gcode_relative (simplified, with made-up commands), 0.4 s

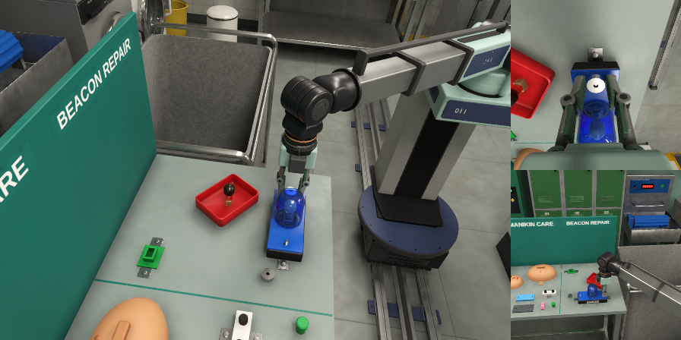R 626 -568 53, 0 0 -100, -2 100 0, 30. Camera 1228 -602 651, -73 -6 -68, -13 99 6

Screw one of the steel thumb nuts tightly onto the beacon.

G91 G1 X0.0 Y0.0 Z0.0 A0.0 B0.0 C49.5 S29.6
